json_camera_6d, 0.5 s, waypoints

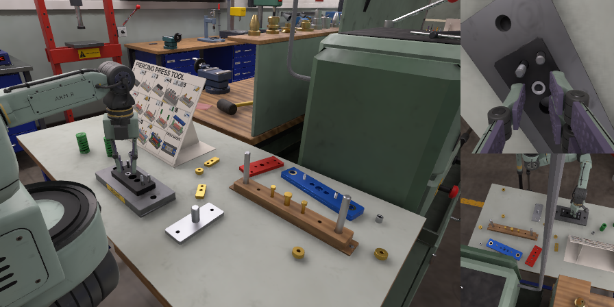R -292 33 810, -7 88 46, 96 -8 28, 24. Base. Camera 485, 2 -88 -47
{"arm": {"position": [-0.292, 0.033, 0.810], "rotation": [-0.285, -0.462, 0.840, 0.956, -0.076, 0.283], "gripper": 0.024}, "base": [0.000, 0.000, 0.000]}

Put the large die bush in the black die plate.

{"arm": {"position": [-0.312, -0.041, 0.862], "rotation": [-0.482, -0.428, 0.765, 0.875, -0.190, 0.445], "gripper": 0.038}, "base": [0.000, 0.000, 0.000]}
